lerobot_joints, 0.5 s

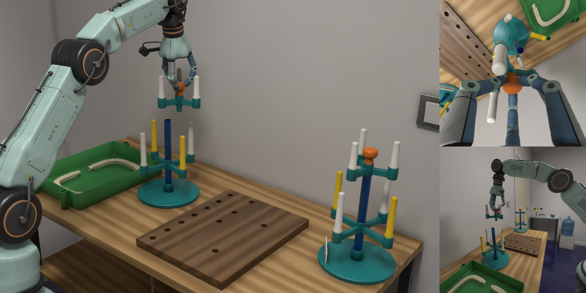R joints 19 27 41 5 93 -21, 565 -173 379, 17 -2 -99, 98 6 17, 26, tips 0 -21 145, 17 10 145, -19 11 145. Torso joints 214. Base. Camera -902 -734 821, 89 26 -38, 29 -96 2
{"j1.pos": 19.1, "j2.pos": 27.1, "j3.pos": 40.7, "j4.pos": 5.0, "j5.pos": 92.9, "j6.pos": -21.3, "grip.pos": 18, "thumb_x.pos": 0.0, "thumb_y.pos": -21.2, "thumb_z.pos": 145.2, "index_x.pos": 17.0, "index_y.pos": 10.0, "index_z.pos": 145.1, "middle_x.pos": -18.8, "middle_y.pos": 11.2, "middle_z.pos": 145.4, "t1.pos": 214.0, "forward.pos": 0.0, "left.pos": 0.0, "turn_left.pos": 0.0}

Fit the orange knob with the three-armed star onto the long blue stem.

{"j1.pos": 13.5, "j2.pos": 26.5, "j3.pos": 45.9, "j4.pos": 3.6, "j5.pos": 87.9, "j6.pos": -18.5, "grip.pos": 8, "thumb_x.pos": 0.0, "thumb_y.pos": 1.9, "thumb_z.pos": 132.9, "index_x.pos": -12.6, "index_y.pos": -5.4, "index_z.pos": 125.1, "middle_x.pos": 10.7, "middle_y.pos": -6.5, "middle_z.pos": 126.1, "t1.pos": 214.0, "forward.pos": -0.1, "left.pos": 0.1, "turn_left.pos": 0.0}
